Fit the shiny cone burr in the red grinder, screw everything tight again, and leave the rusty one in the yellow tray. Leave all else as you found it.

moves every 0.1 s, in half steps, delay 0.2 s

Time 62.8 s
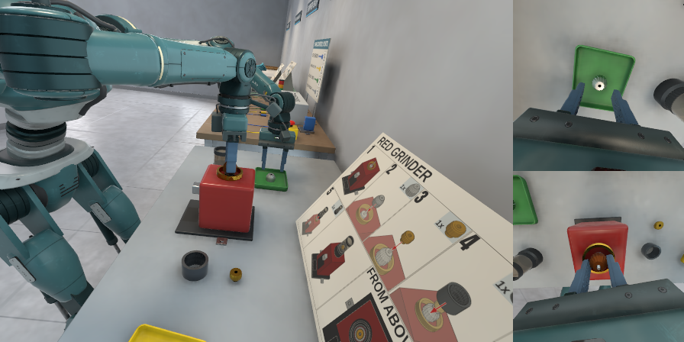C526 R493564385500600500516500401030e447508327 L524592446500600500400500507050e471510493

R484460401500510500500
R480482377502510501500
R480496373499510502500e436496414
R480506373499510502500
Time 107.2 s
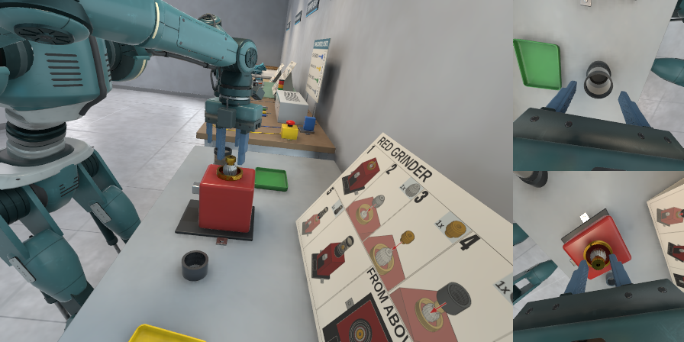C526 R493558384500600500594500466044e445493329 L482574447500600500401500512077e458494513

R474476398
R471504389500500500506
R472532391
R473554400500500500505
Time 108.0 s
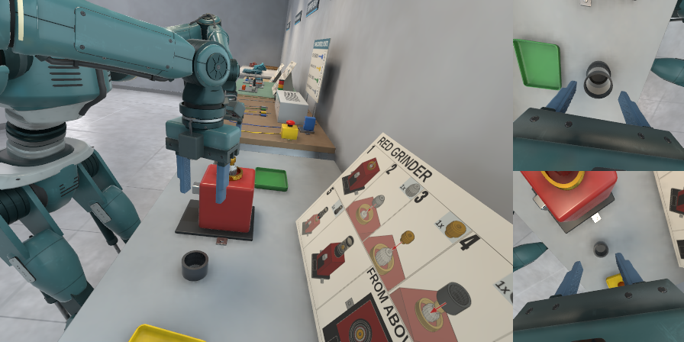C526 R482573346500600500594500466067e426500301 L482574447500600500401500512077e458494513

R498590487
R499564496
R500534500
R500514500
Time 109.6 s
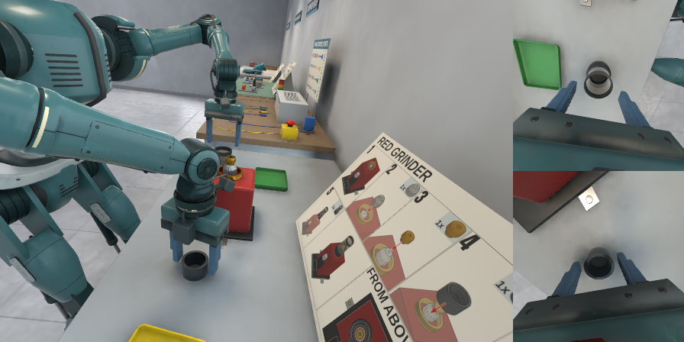C526 R482600344500600500594500466067e429513301 L482574447500600500401500512077e458494513

R500498500501500498460
R500500500500500500460
R500500500500500500460
R500500500500500500490
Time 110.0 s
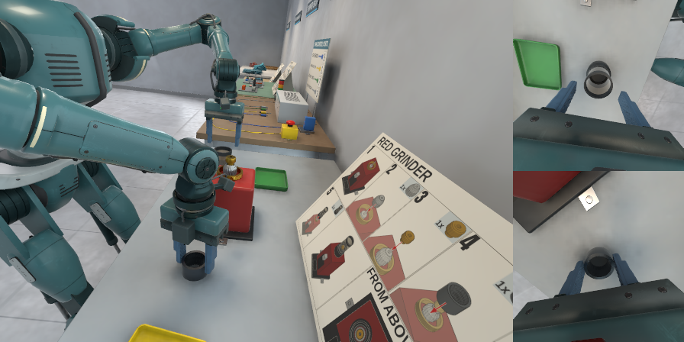C526 R482600344500600500594500466050e429513301 L482574447500600500401500512077e458494513

R500500500500500500490
R500500500500500500490
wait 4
R500484500
R500464500
R502430501
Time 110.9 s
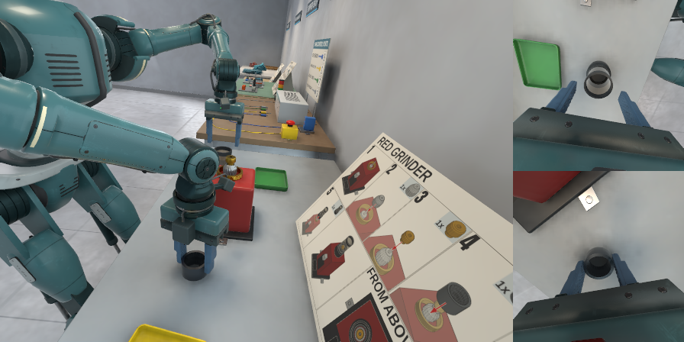C526 R481600344500600500594500466049e429513301 L482574447500600500401500512077e458494513

R501402504
R503384511
R503382518e496446507
R508384529e505444518
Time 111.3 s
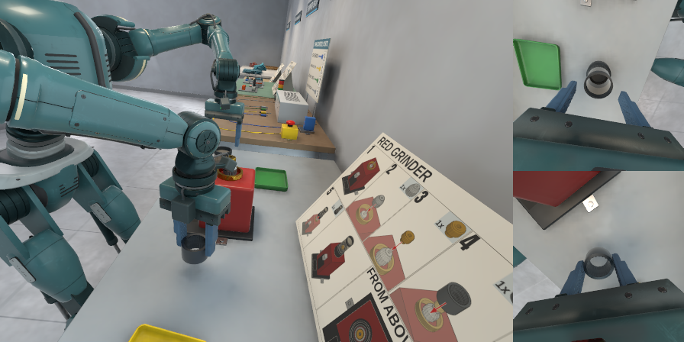C526 R482580345501600500594499466049e426504299 L482574447500600500401500512077e458494513

R510390543
R515400563
R520414579
R526438595
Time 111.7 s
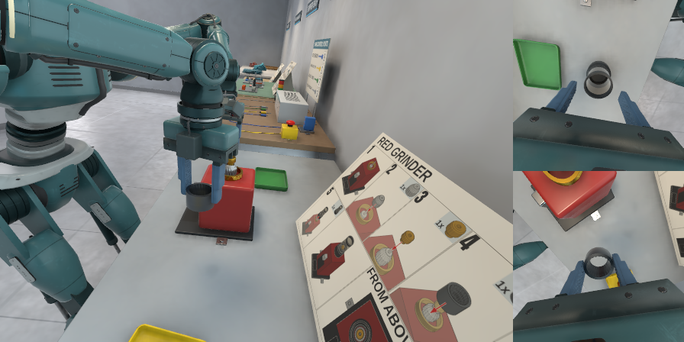C526 R484559352501600500594500466049e428493305 L482574447500600500401500512077e458494513

R527464604
R529490611500500500500
R527512604
R519530570
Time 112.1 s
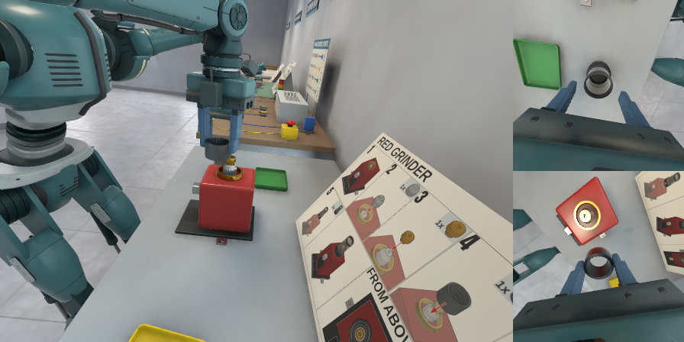C526 R489547373500600500594500466049e440489321 L482574447500600500401500512077e458494513

R510538530
R502530507
R500514500
hold
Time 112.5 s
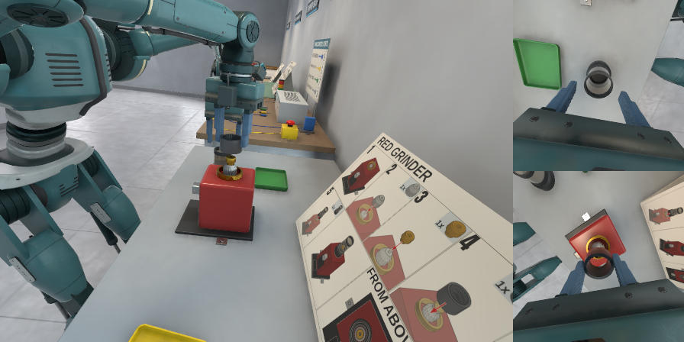C526 R493554385500600500594500466049e445492329 L482574447500600500401500512077e458494513

hold
hold
hold
R500500500
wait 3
R499516502
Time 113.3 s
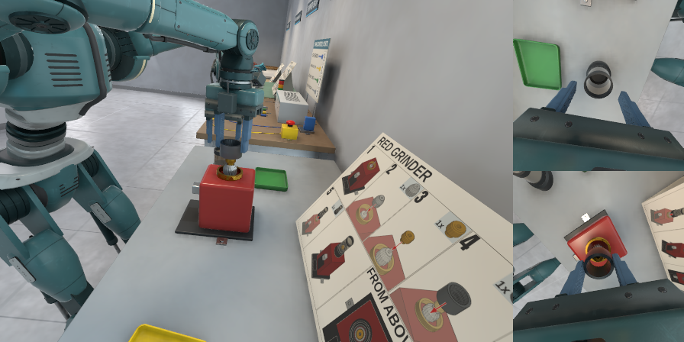C526 R493555385500600500594500466049e445492329 L482574447500600500401500512077e458494513

R499534504
R499550502
R500554500
R500542500
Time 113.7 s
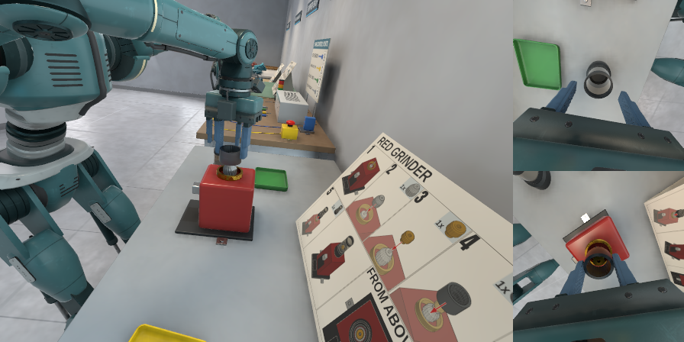C526 R493561386500600500594500466049e446495329 L482574447500600500401500512077e458494513

R500524500
R500510500
hold
hold
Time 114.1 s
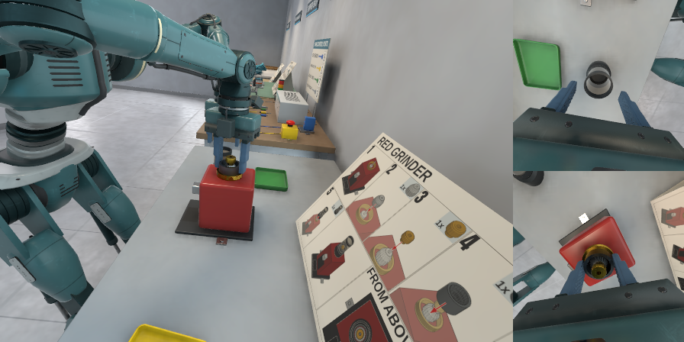C526 R493567386500600500594500466049e447498329 L482574447500600500401500512077e458494513

R500506500500500500517
hold
R500504500
hold
hold
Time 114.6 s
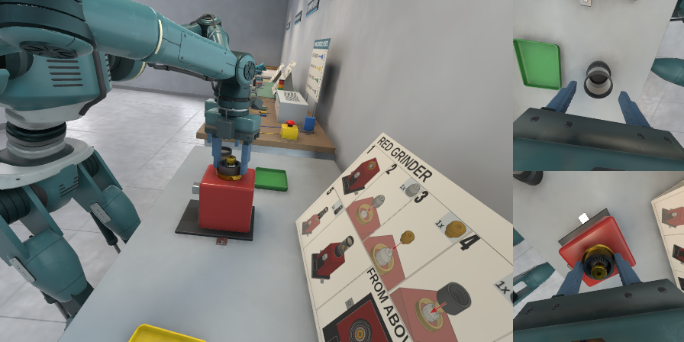C526 R493568386500600500594500466066e447498329 L482574447500600500401500512077e458494513

hold
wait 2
L500518500
L500538500
L500558500
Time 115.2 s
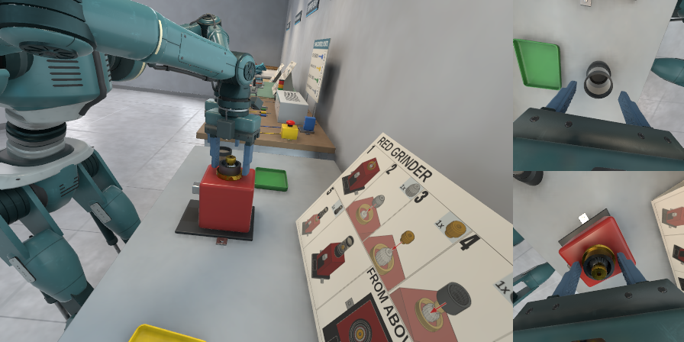C526 R493568386500600500594500466066e447498329 L482576447500600500401500512077e459494513

L500566500
L500554500
L499536502
L500516500e501514504
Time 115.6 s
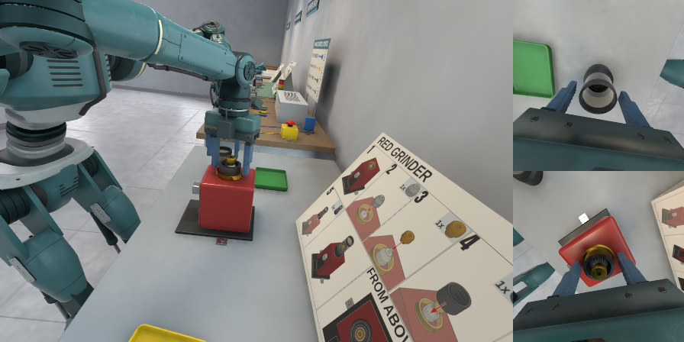C526 R493568386500600500594500466066e447498329 L482588447500600500401500512077e462500511

Re499494502 Le499510504
hold
L500500500500500500460
L500500500500500500460
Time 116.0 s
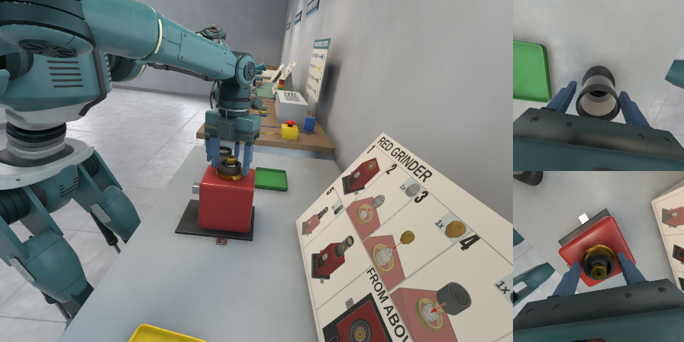C526 R493568386500600500594500466066e446498330 L482590447500600500401500512077e462502511

L500500500500500500460
L500500500500500500460
L500500500499500502460
L500500500500500500490
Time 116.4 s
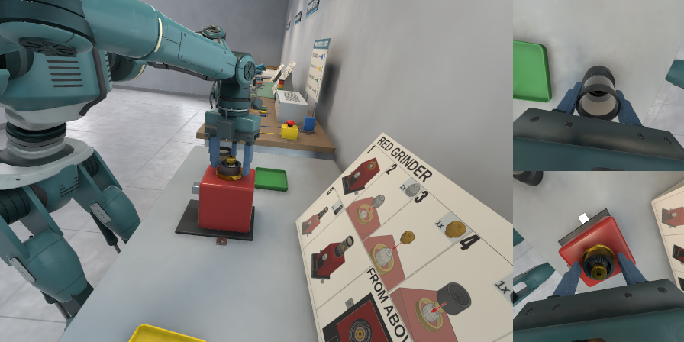C526 R493568386500600500594500466066e446498330 L482590447500600500401500512057e462502511

L500500500500500500490
L500500500500500500490
hold
hold
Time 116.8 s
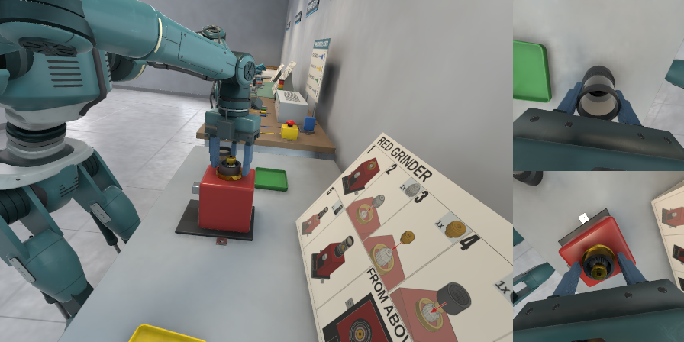C526 R493568386500600500594500466066e446498330 L482590447500600500401500512057e462502511

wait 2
R500480500 L500484500
R499454498 L500460500
R496424484 L501424498500498500500
R492408464 L502396494500496500500
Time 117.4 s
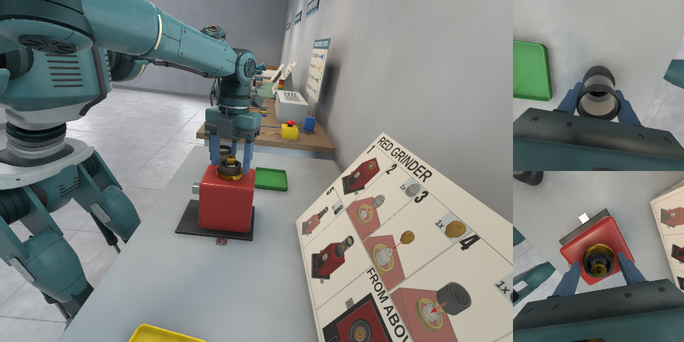C526 R493564386500600500594500466066e446495329 L482586447500600500401500512057e461500512

R482428426 L502382486500496500500e483450501
R476462391 L502380478500494500500e486446490
R473488373 L507380462500494500500e495446475
R473498373 L509388450499494502500e502448459
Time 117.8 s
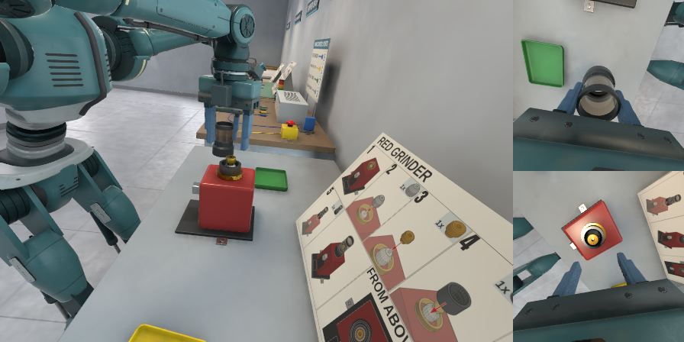C526 R490549371501600500594499466066e437489317 L482562444500600500400500509057e457490513

R473500373 L513398435500494500500
R472502371 L514408419500494500500
R471500372 L517424403500494500500
R473500379 L519444393500494500500
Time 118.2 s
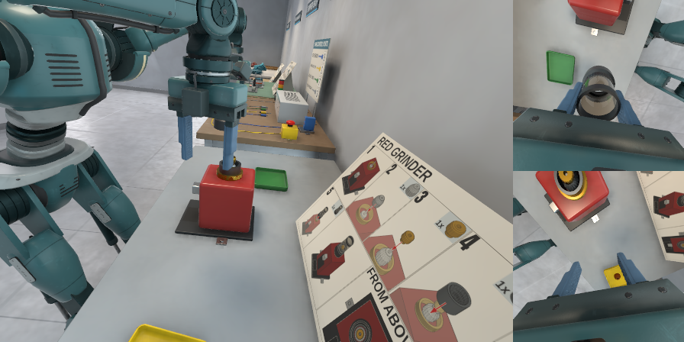C526 R483549343500600500594500466066e422492300 L485539430500600500400500504057e459479501

R481500404 L522462385500494500500
R486500435 L521478381498494499500
R493500469e484500491 L521494379498494499500
R498500491e496490501 L521508387498494499500
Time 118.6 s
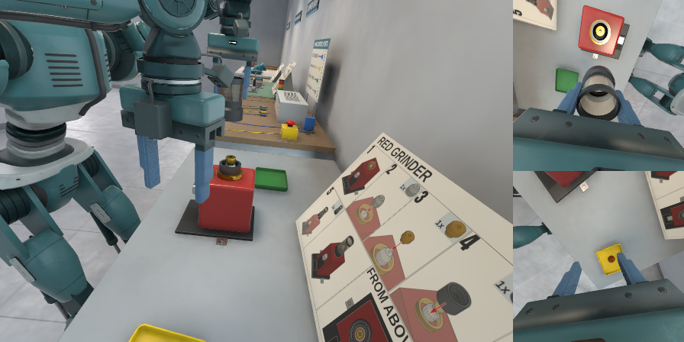C526 R479549322500600501594500466066e411496291 L489530406500600501400500500057e464475476

Re501494502 L516530419
L511544455499498498500
L507534483
L501518496
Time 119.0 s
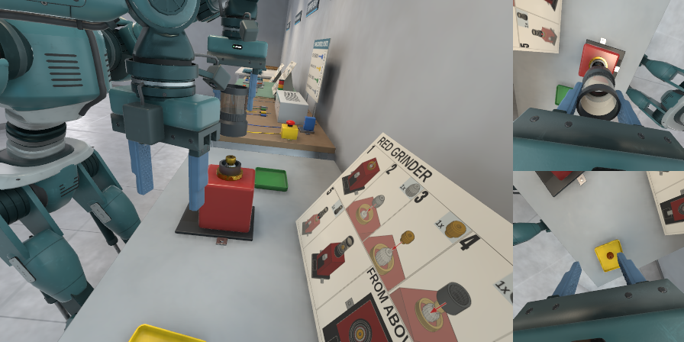C526 R478549321500600500594500466066e410495291 L492535388500600500400500497057e465479458

L500506500
hold
hold
hold
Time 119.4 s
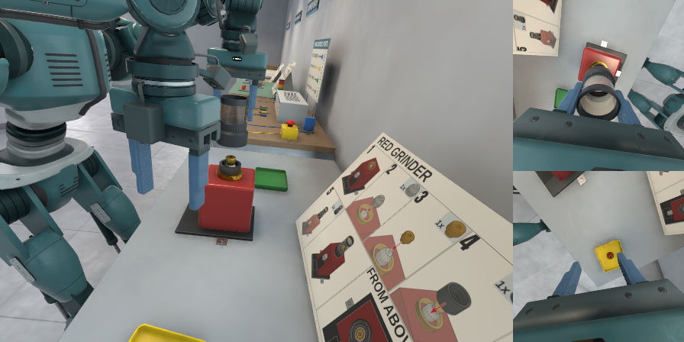C526 R478549321500600500594500466066e410495291 L493538387500600500400500497057e466480457

hold
L500518500
L502538501
L502552501
L500558500
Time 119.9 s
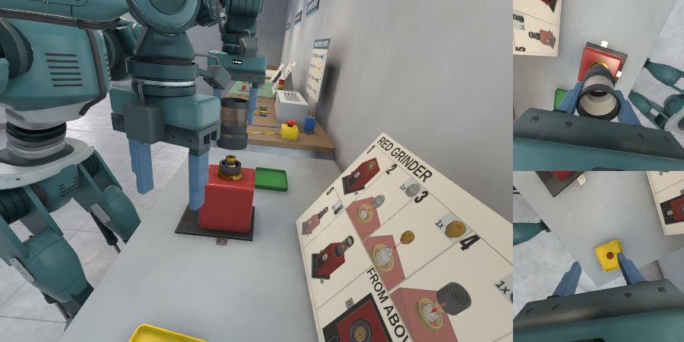C526 R478549321500600500594500466066e410495291 L493541387500600500400500496057e466482457

L498556499
L498548499
L500534500
L500522500
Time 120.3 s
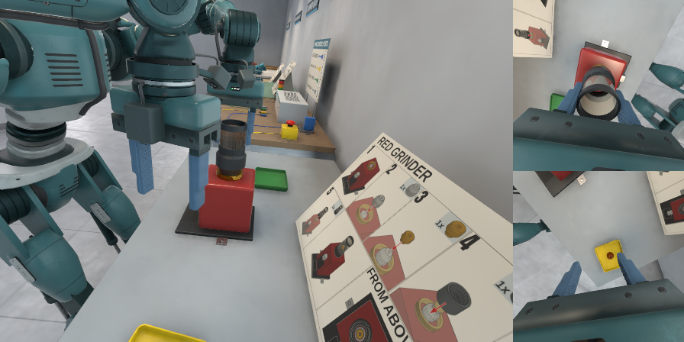C526 R478549321500600500594500466066e410495291 L493553387500600500400500496057e468487457

L500512500
hold
L500512500502500501500
hold
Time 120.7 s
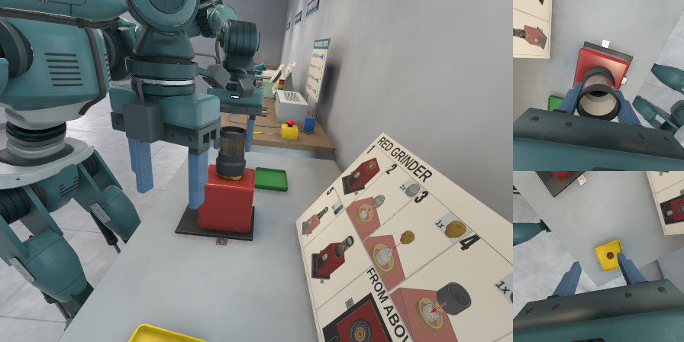C526 R478549321500600500594500466066e410495291 L493555387500600499400500496057e469488458

hold
L498504499
L497500497
L497502497
L496506499
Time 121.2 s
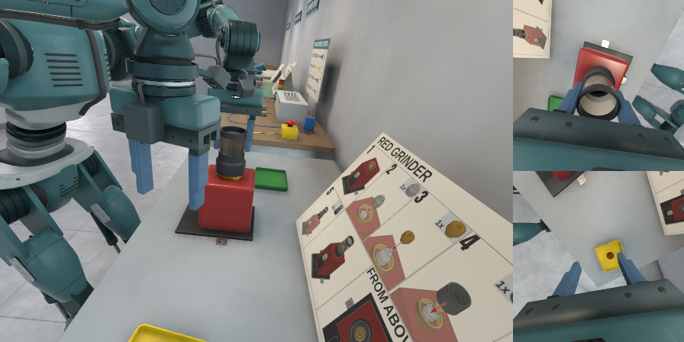C526 R478549321500600500594500466066e410495291 L493555387500600500400500496057e469488457

hold
hold
hold
L500502500
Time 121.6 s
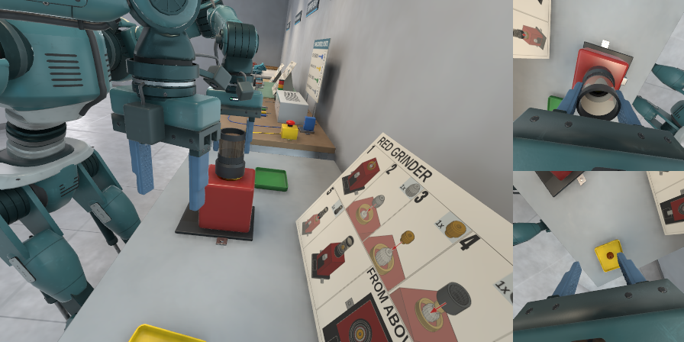C526 R478549321500600500594500466066e410495291 L493556387500600500400500496057e469488457

L500504500
R500500500
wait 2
L501504502500546500500
L501504502500594500500
L501504502500614500500
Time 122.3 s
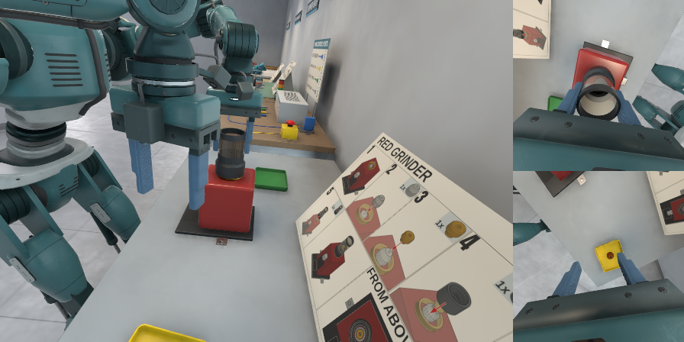C526 R478549321500600500594500466066e410495291 L493556387500600500402500519057e469489457

L501504502500616500500
L501504502500616500500
L501504502501616498500
L501504502501614498500
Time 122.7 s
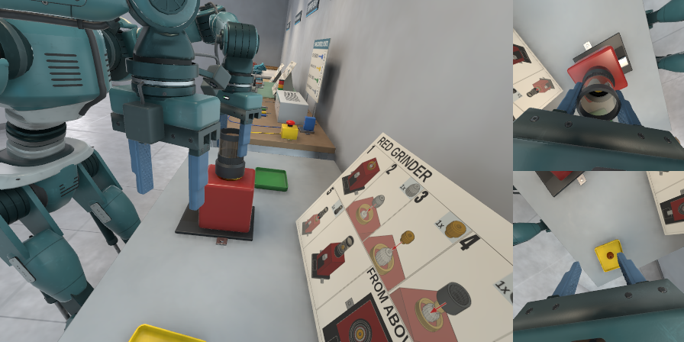C526 R478549321500600500594500466066e410495291 L492556386500600500442500581057e471493458

L501504504501616498500
L501504504501616498500
L501504504499616498500
L501504504499616498500
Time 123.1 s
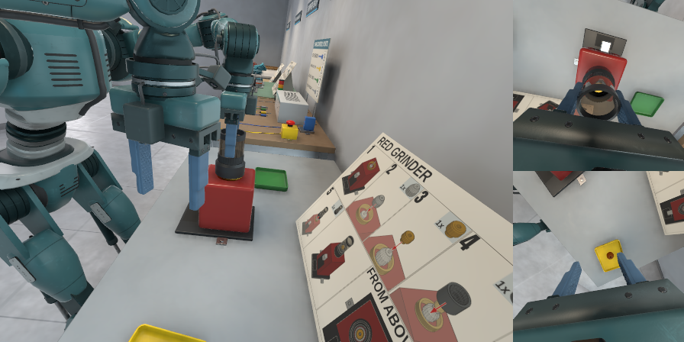C526 R478549321500600500594500466066e410495291 L492556386499600500523500597057e472496459

L501504504499616498500
L501504504499616498500
L501504504498616499500
L501504504498614499500
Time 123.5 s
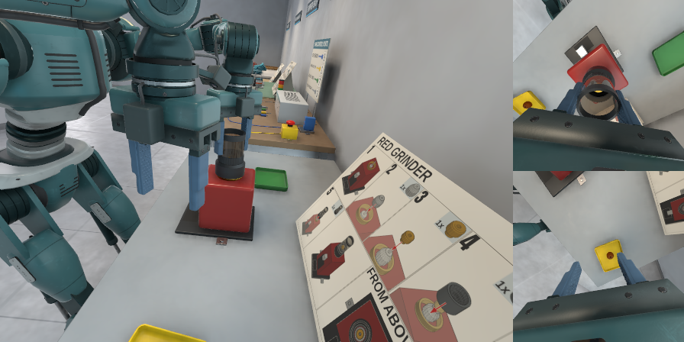C526 R478549321500600500594500466066e410495291 L492556386499600501589500546057e473499459

L503504505498616499500
L503504505498618499500e502506507
L503504505498616499500
L503504505498614499500
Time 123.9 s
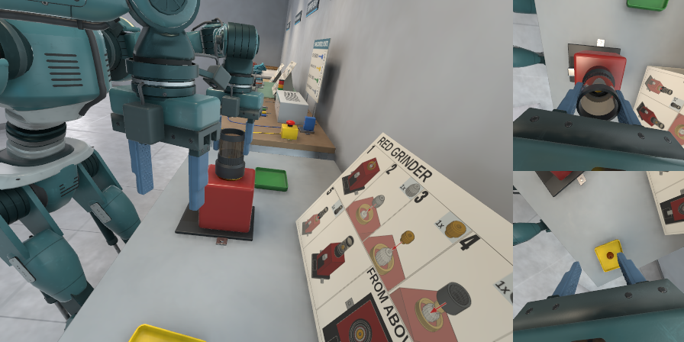C526 R478549321500600500594500466066e410495291 L492556386500600501593501463057e473501459

L503504505498616499500
L503504505498616499500
L503504505498616499500
L503506505498616501500
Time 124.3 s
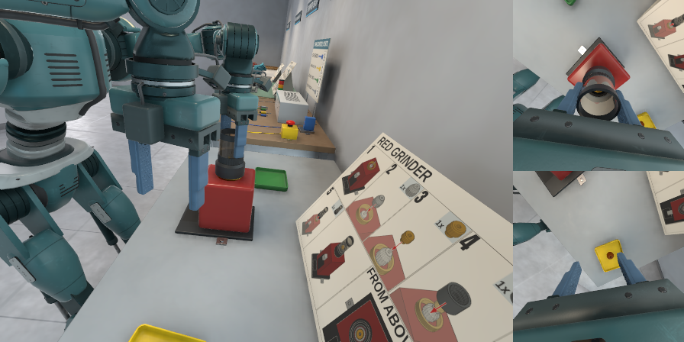C526 R478549321500600500594500466066e410495291 L492556386500600501522501403057e473503459

L503506505498616501500
L503506505498614501500
L503506505499612502500
L503506505499594502500
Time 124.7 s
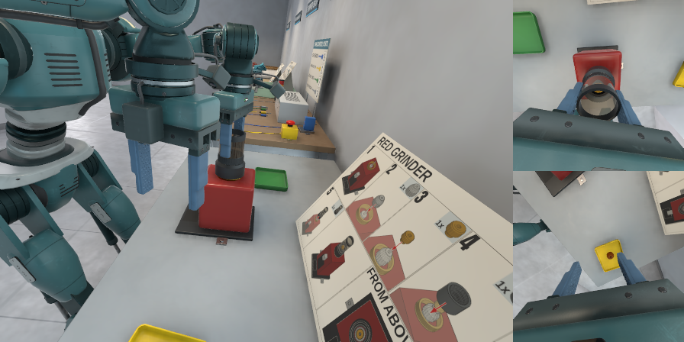C526 R478549321500600500594500466066e410495291 L492556386500600501450501413057e474505459

L503506505499568502514
L503506505499538502513
hold
hold
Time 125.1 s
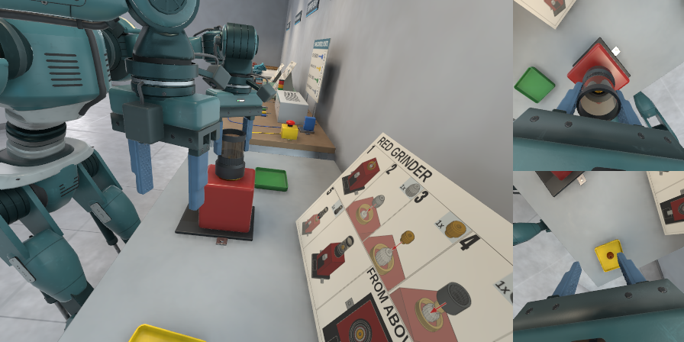C526 R478549321500600500594500466066e410495291 L493557387500600501413500450066e474506460

L500498500
hold
hold
L500498500500450500500
L498496499500400500500
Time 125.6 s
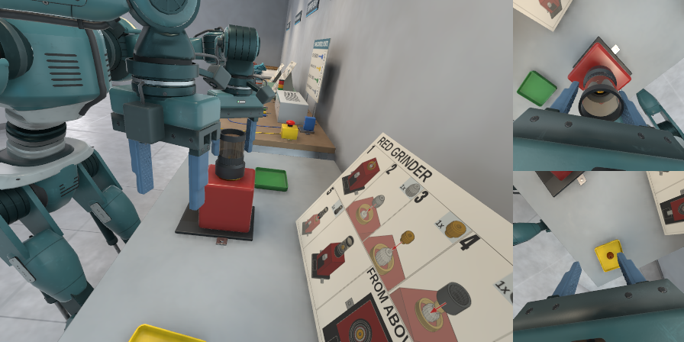C526 R478549321500600500594500466066e410495291 L493557387500600500413500451070e474506460

L498496499500382500500
L500500500500380500500e498484499
L500502500500378500500
L500500500500382500500
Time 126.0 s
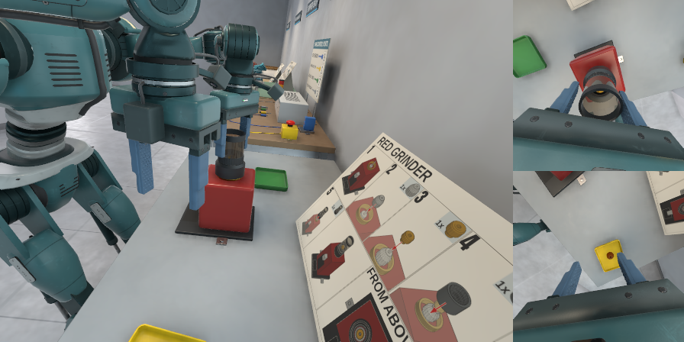C526 R478549321500600500594500466066e410495291 L493556387500600500465500406070e474504460

L500500500499382502500
L500500500499380502500
L500500500500380500500
L500500500500380500500
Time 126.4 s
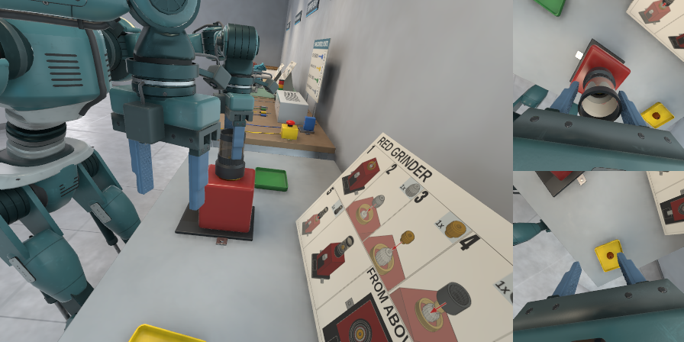C526 R478549321500600500594500466066e410495291 L493556387500600500551500414070e473503460

L498500499500380500500
L500498500500380500500
L500500500500382500500e496484499
L500500500499380502500
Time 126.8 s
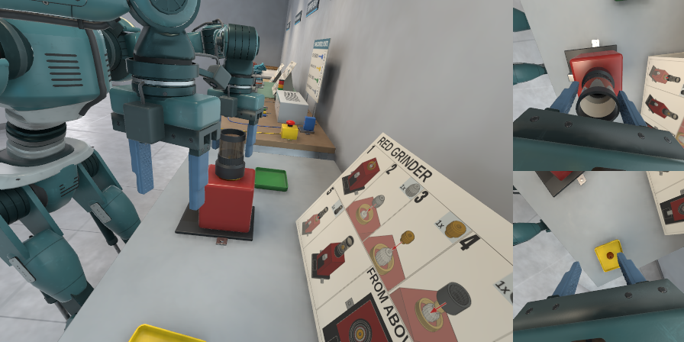C526 R478549321500600500594500466066e410495291 L493556387500600500599500487070e473501460

L500500500499380502500
L500500500500388500460
L500500500500430500460
L500500500500474500460
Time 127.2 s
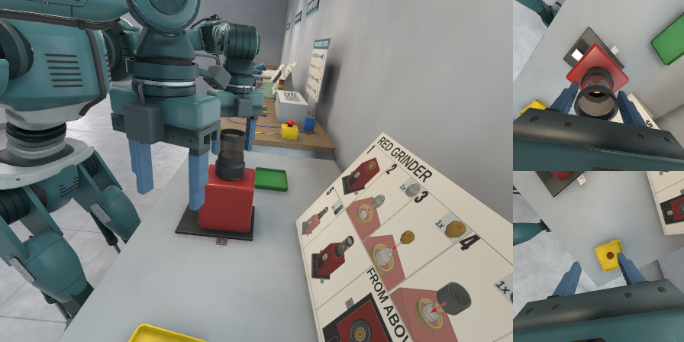C526 R478549321500600500594500466066e410495291 L493556387500600500566500575064e472498460

L503500503500496500490
L503500503500508500490
L503500503500548500490
L505500504500592500500
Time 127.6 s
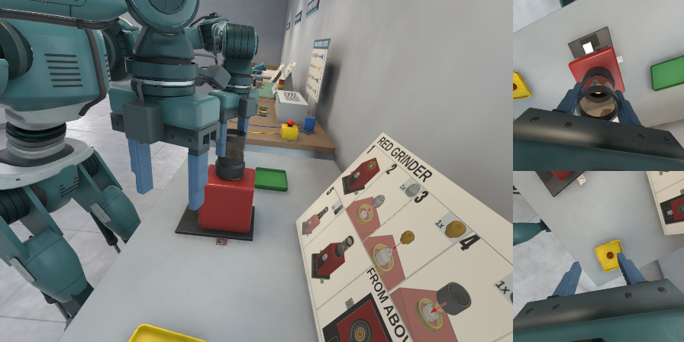C526 R478549321500600500594500466066e410495291 L492556387500600500558500582057e472498459

L505500504500614500500
L503500503501618498500
L504500501501620498500
L504500501501620498500
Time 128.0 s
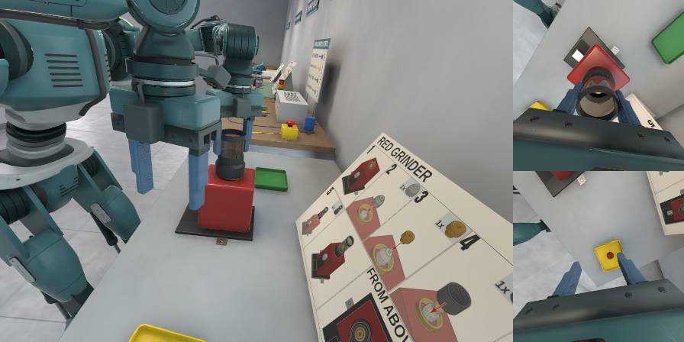C526 R478549321500600500594500466066e410495291 L492556387500600500598500519057e473500460

L501500502499618498500
L501500502499616498500
L501500502499614498500
L501500502498616499500
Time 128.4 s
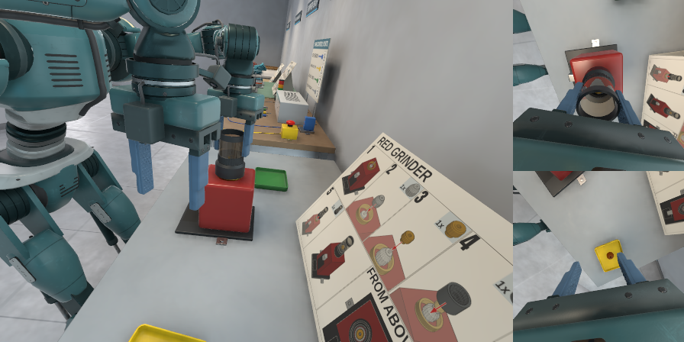C526 R478549321500600500594500466066e410495291 L493556387499600501583501444057e473503459

L499500502498616499500
L499500504498616499500e501500502
L499500504498618499500
L499500504498618499500
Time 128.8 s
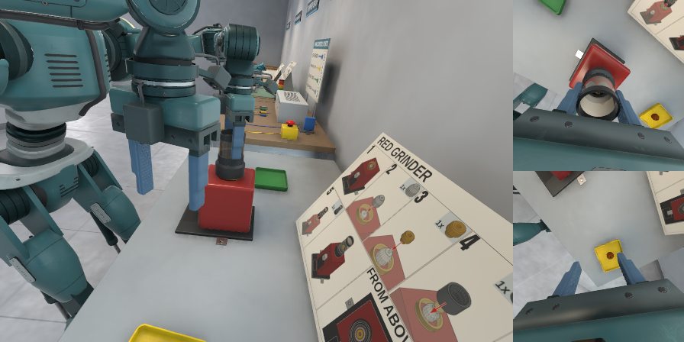C526 R478549321500600500594500466066e410495291 L493556386500600501501501400057e473504459

L498500506498614499500
L500500506498610499500
L500500506498580499500
L500500508498544501514
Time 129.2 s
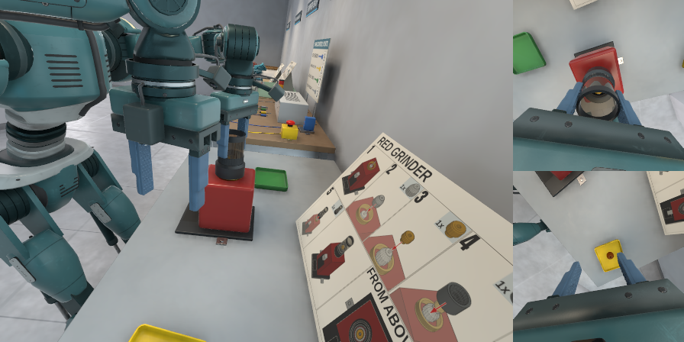C526 R478549321500600500594500466066e410495291 L493556386500600501432501427057e474505459

L500500508498518501512
hold
hold
L501500498500500500500
